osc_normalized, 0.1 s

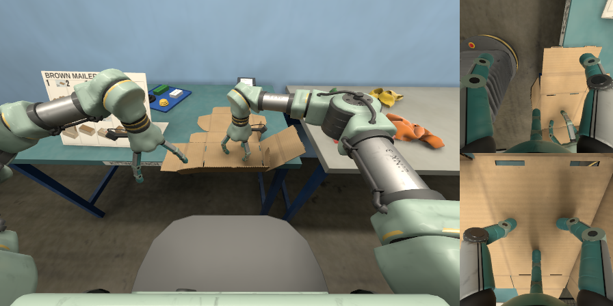R 549 -34 18, 0 0 -100, -87 49 1, 73, tips 0 -45 146, 39 23 147, -38 22 147. L 430 233 101, 8 0 -100, 86 50 7, 142, tips 0 82 146, 71 -41 147, -72 -41 147. Base. Head 0 47. Camera 103 1 489, 68 0 -73, 0 -100 0

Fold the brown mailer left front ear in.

[0.000, 0.000, 0.000, 0.000, 0.000, 0.000, -0.06, 0.000, 0.000, 0.000, 0.000, 0.000, 0.000, 0.000, 0.000, 0.000, -0.012, 0.004, -0.104, 0.000, 0.000, 0.000, -1.00, 0.000, 0.000, 0.000, 0.000, 0.000, 0.000, 0.000, 0.000, 0.000, 0.000, 0.000, 0.000, 0.000, 0.000]
